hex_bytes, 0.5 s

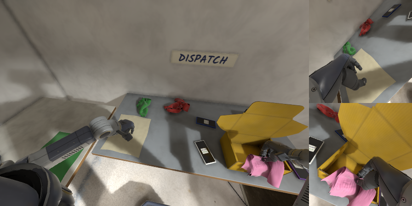R 526 556 227, 0 100 -1, 16 1 99, 0, tips 14 34 125, 20 48 125, 4 50 125, -12 47 122, -28 49 109. L -142 561 347, 0 100 0, -42 0 -91, 16, tips 15 -26 124, 15 -69 125, 7 -44 74, -10 -40 66, -21 -39 59. Base. Head 10 42. Camera 684, 0 67 74, 100 0 0

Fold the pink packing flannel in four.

7FEA139E87A18037FAFFF800800800800800800800800800800800800800800800800800800800800800D66800800800800800800800800800800800800800800800800800800800800
